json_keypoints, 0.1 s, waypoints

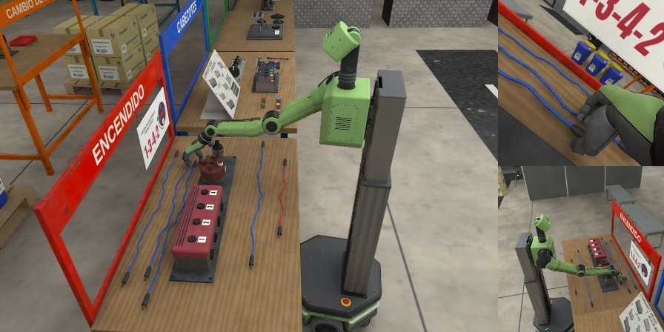R 737 -45 21, 2 0 -100, 97 24 2, 32, tips 15 22 124, 21 69 125, 4 71 125, -12 69 122. Base. Camera 69 1410 1149, 21 -78 -59, -97 -23 -3
{"arm": {"points": [734.4, -44.5, 140.7, 711.4, -51.3, 20.3, 762.3, -38.7, 21.3], "thumb": [15.1, 22.2, 124.0], "index": [20.9, 68.6, 125.3], "middle": [4.1, 70.8, 124.8], "ring": [-12.4, 69.0, 121.8]}, "base": [0.0, 0.0, 0.000]}

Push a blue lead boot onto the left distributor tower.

{"arm": {"points": [734.6, -45.0, 133.9, 714.9, -50.8, 13.5, 759.4, -39.8, 14.4], "thumb": [15.1, 25.3, 124.0], "index": [20.9, 63.5, 125.3], "middle": [4.1, 66.8, 124.8], "ring": [-12.4, 63.9, 121.8]}, "base": [0.1, 0.0, 0.000]}
